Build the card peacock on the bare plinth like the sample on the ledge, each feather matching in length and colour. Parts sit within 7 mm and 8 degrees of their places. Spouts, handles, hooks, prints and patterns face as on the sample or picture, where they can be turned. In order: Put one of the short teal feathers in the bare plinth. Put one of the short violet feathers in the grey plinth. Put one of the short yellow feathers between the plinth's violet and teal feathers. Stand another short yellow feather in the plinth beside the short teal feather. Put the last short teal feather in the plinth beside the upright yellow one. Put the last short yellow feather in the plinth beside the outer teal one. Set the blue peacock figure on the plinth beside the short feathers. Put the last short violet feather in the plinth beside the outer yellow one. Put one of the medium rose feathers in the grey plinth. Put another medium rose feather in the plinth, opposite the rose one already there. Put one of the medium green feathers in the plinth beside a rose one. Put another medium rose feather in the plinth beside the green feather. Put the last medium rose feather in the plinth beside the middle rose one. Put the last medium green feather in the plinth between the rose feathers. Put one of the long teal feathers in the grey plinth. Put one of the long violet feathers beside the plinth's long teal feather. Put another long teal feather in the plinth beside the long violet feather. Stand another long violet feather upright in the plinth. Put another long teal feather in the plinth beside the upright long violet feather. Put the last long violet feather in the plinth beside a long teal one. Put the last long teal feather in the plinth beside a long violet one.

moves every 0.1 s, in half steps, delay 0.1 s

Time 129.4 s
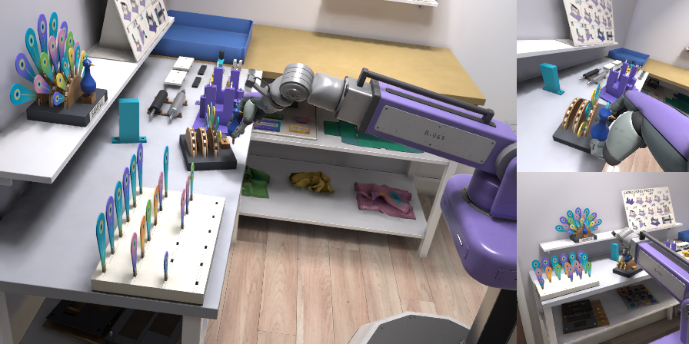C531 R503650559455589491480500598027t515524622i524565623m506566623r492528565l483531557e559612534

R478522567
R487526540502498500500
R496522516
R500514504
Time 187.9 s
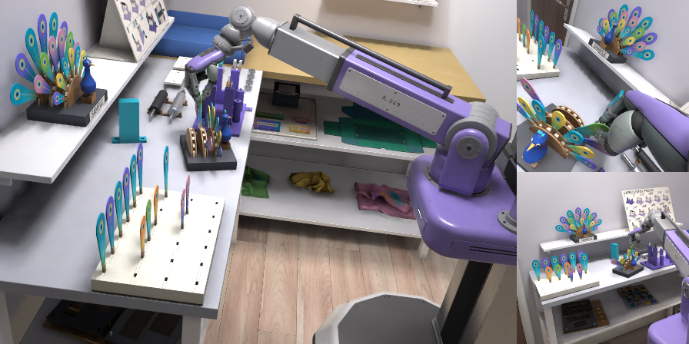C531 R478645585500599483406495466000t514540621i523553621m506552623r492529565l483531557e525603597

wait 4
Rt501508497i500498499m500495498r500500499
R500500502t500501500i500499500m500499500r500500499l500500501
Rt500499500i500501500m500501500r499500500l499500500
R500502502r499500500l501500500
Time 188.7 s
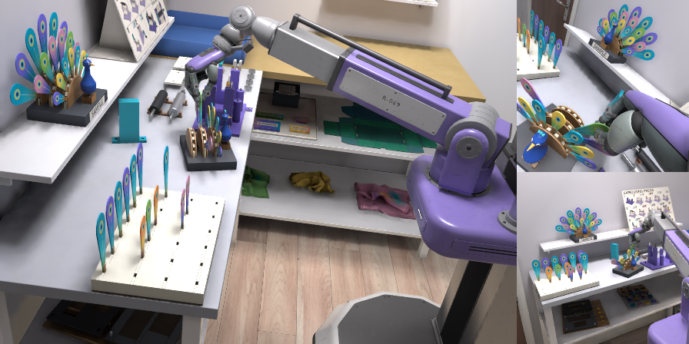C531 R478645585501599483406495465000t514540622i523554621m506552624r492529565l483531557e525603597

R502500502t500500499i500501500m500501499r500500499l501500500
R502500504t500499500i500501501m500501500r501500500l501500500
Rt500496500i500505501m500505500
R500496502t500492500i500507502m500509500r500501506l500500502
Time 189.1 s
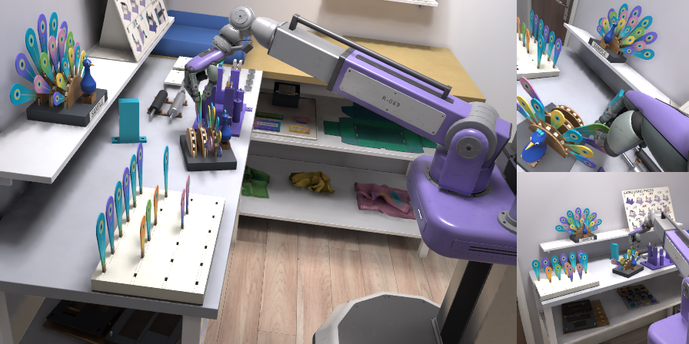C531 R478646586501599483406495465001t514538621i523555621m506554623r492528565l483531556e525603597

R500478502t501494500l499500508
R502460502t501498501r499502509l499501511
R502446494t501500500r499502507
R503442480502502500500r500501503l500501504
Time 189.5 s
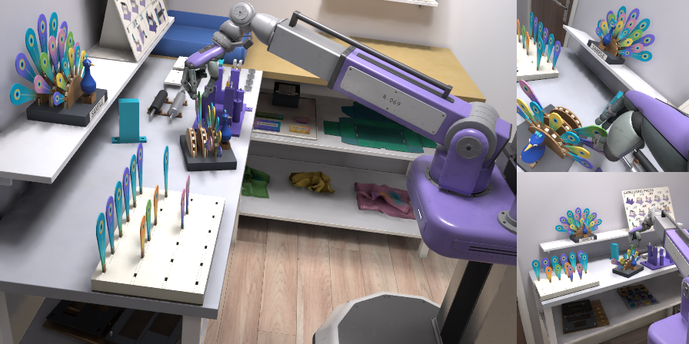C531 R478641586501599483406495466015t514532622i523562623m506563623r492530573l482531565e525598597

R504456442504504500500r500501503l500501502
R507474406508508500500l500501502
R507490384512510500500
R507498378516512500500l500500503
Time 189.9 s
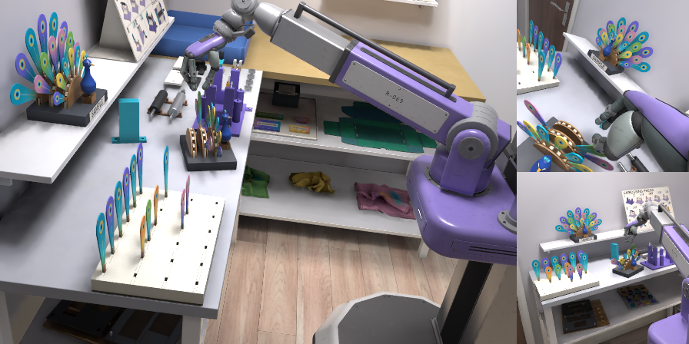C531 R479633573500599487405496469015t515532622i523562623m506563623r491531577l482533568e527592580

R507504376516514500500
R507506378514514500500l500500501
R507506378514514500500l500500501
R505506378516514500500
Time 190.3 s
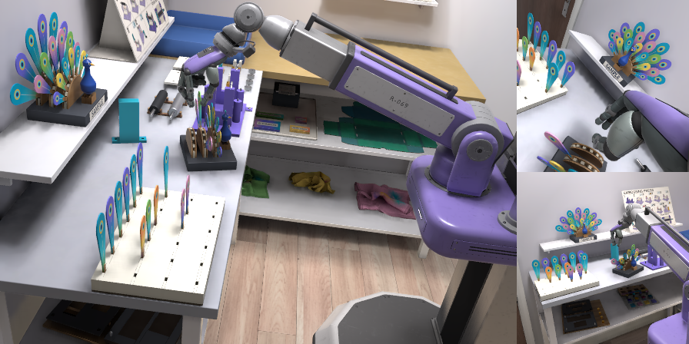C531 R480634551500600497403499477015t515532622i523562623m506563623r491531578l482532570e530592560

R505508378516514500500
R505508378514514500500
R507508376514514500500
R507506378514512500500
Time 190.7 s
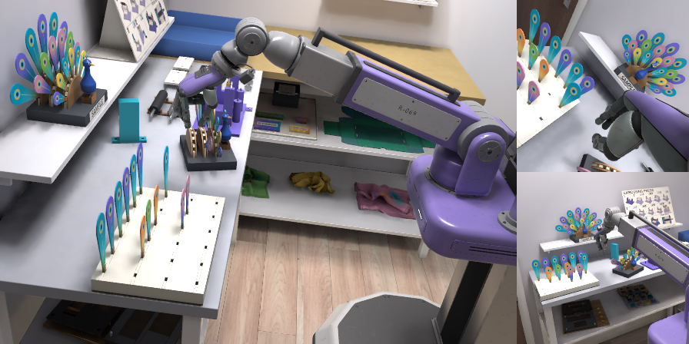C531 R480636527500600508401501487015t515532622i523562623m506563623r491531578l482532570e531593532

R507510380514512500500
R505514386514512498500
R505520404510508498500
R504522430504504500500
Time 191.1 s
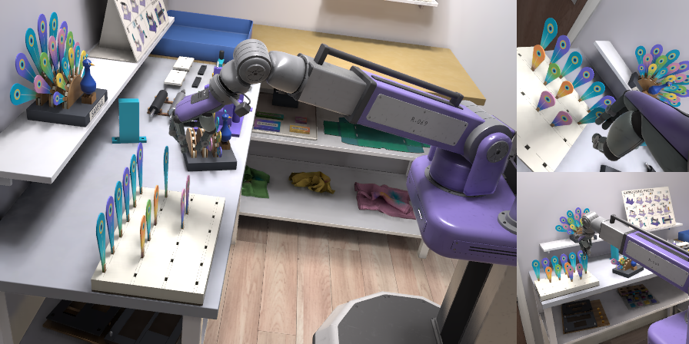C531 R481638503501598519400502496015t515532622i523562623m506563623r491531578l482532570e531595506

R505522462
R502518482
R502508496
R502502500500500500500
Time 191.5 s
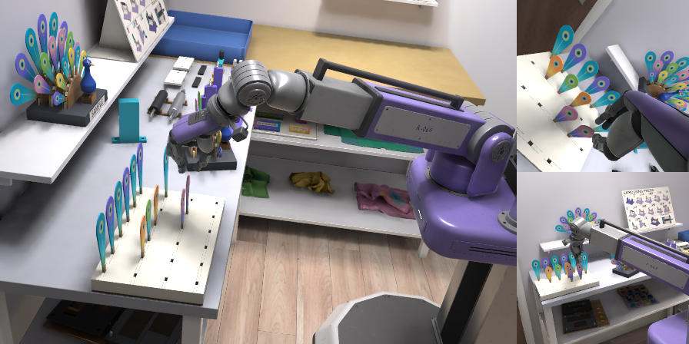C531 R482643492502598521400502498015t515532622i523562623m506563623r491531578l482532570e531599496

R502498502
hold
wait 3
R502498504
hold
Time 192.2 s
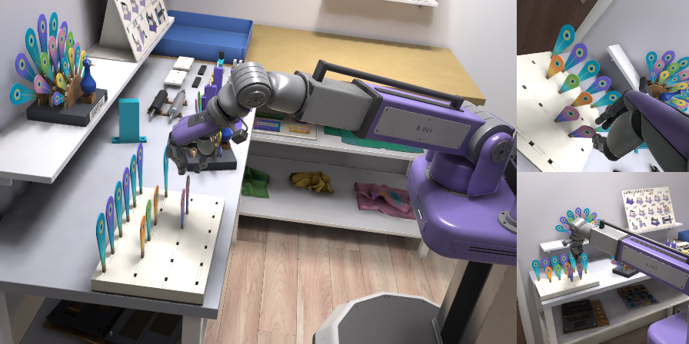C531 R482643492502598521400502498015t515532622i523562623m506563623r491531578l482532570e531599496

hold
R500498502
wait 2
R502510502
R502522502t500501501i501498500m500497500
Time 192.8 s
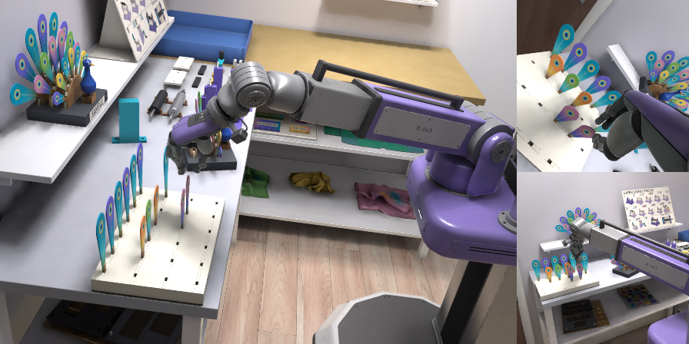C531 R482643493502598521400502498015t515532622i523562623m506563623r491531578l482532570e531599496

R500536502500500498500t500504501i501495499m500494500
R500540500t500505500
R500534502t500505500i500495499m500494500
R502522502t500505500i500495499m500494500
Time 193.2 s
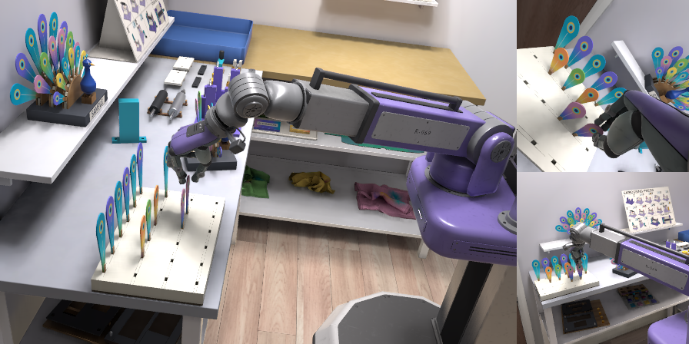C531 R481650492503598521400503498008t515535622i524558622m506558623r491531578l482532570e531604496

R502508502t500505500i500495499m500494500
Rt500505500
Rt501504498i499498499m500498498
Rt501510496i498496499m500496497r500499497l501500498
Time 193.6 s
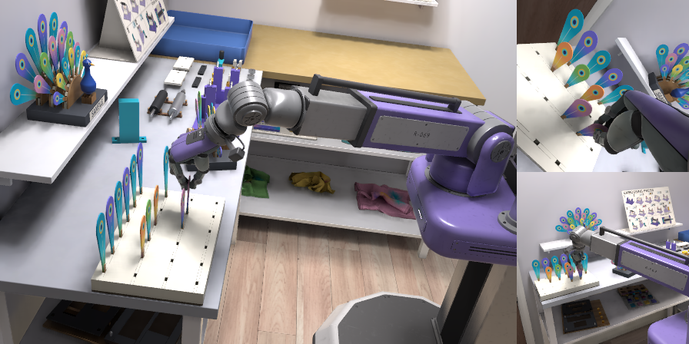C531 R482653492503598521400503498000t515539623i525553621m506553624r491531578l482532570e531607496

Rt502515493i498493498m500493496r500499496l502499496
Rt502515493m499492496r500499496
Ri498492497r500499496l502499496
Rm499492496r500499496l501499496
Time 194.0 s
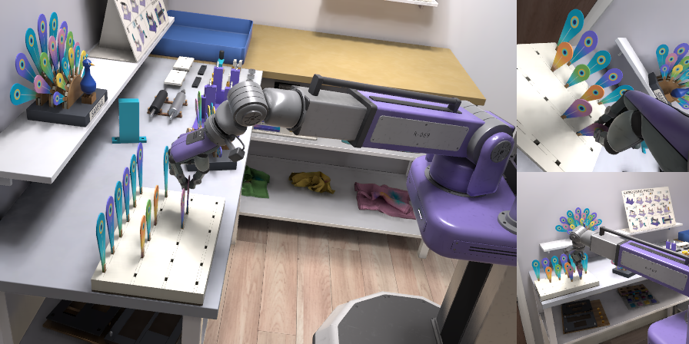C531 R482653492503598521400503498000t515540622i524553621m506553623r492530575l483531566e531607496

Rr500499496l501499496
Rr500499496l501499496
R502496502i498494498r500499496l501500496
R502486502r500499496
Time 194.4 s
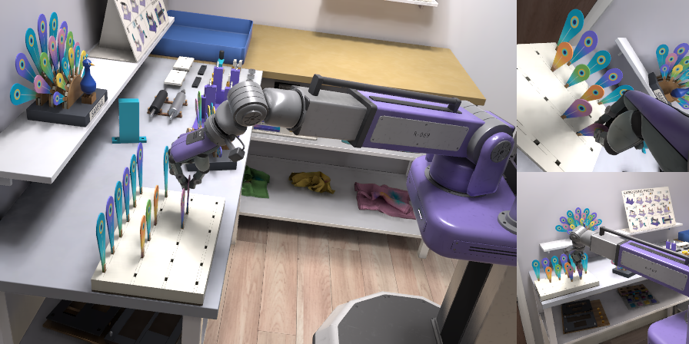C531 R482653492503598521400503498000t515540622i523553621m506552623r492529570l484530560e531607496

R502470502r500499496
R500456506r500500496l500501498
R500448512
R501446534498498500500
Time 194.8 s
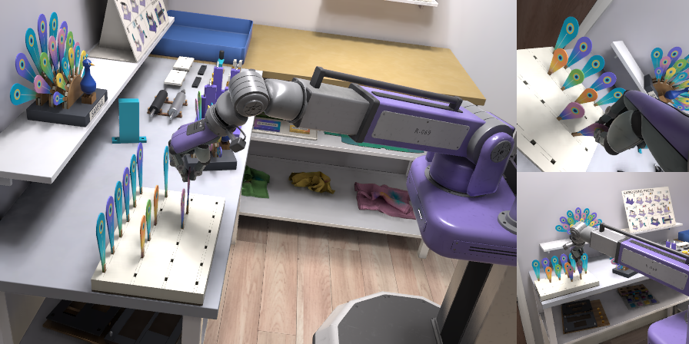C531 R482646493503598521400503498000t515540622i523553621m506552623r492529566l483531557e531601497

R500450566496494500500r500500497
R501460594494492500500
R501468608494490502500
R501474614494490502500
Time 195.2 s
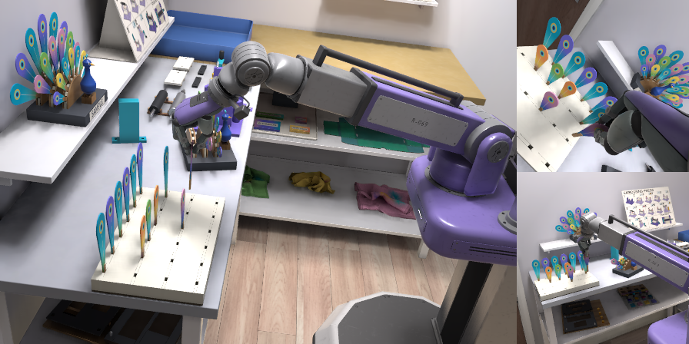C531 R481638507502598518400503494000t515540622i523553621m506552623r492529565l483531557e531595507

R499480614492490500500
R499482614492490500500
R499482614492490500500
R501482614494490502500
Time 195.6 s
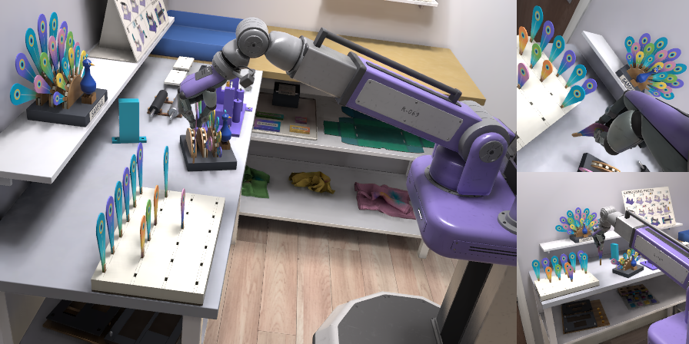C531 R481633532500599512401502485000t515540622i523553621m506552623r492529565l483531557e532591536

R499482614494488500500
R499482612492488500500
R499482614492490500500
R501484612492490502500
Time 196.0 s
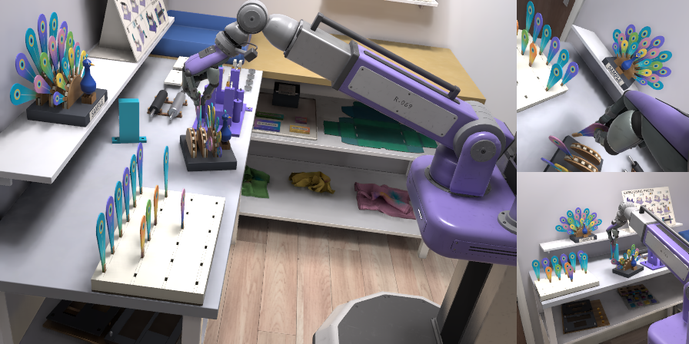C531 R481630555499600506403501477000t515540622i523553621m506552623r492529565l483531557e531588559

R501488610494490500500
R499498594496494500500
R500512570t501515494i499494498r500500498
R503520542500498500500
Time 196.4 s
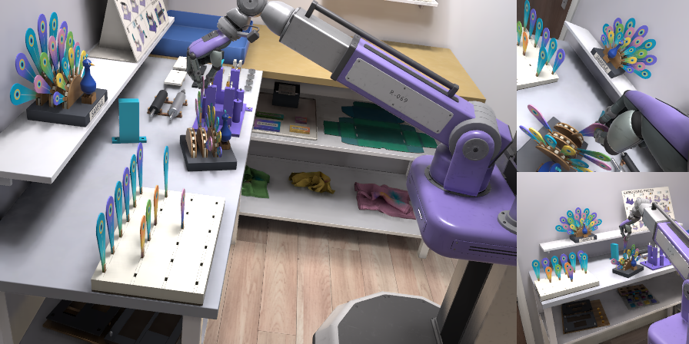C531 R481629573499600503404500473000t515540622i523553621m506552623r492529565l483531557e530587574

R504520516500498500500
R502514504
R502506498
hold
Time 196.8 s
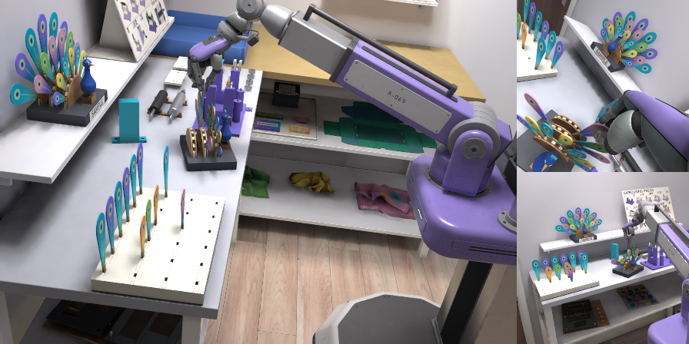C531 R481633576499600502404500472000t514540622i523552620m506552623r492529564l483531557e530591579

hold
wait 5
R502500498
R504506498
R504510496
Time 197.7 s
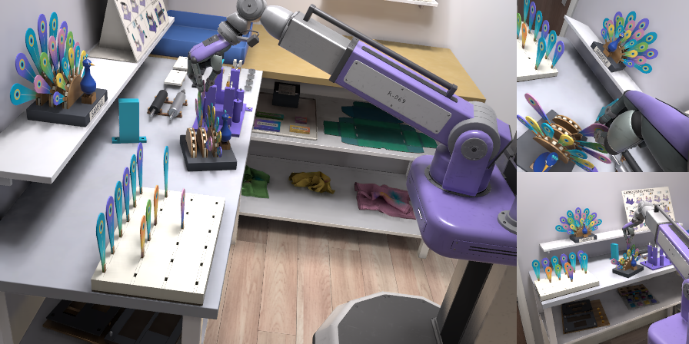C531 R481633576499600503404500472000t514540622i523552620m506552623r492529564l483531557e530591579

R502510498
R502508498
R502508498
R502510498
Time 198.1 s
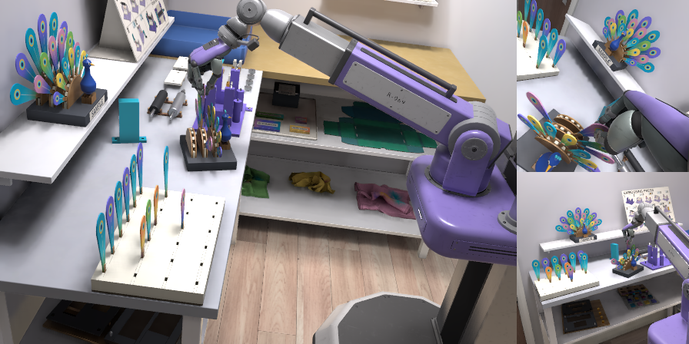C531 R481636575499600503404500472000t514540622i523552620m506552623r492529564l483531557e530593578

R500510498500502500500
R502510500
R502508498500502498500
R502508498
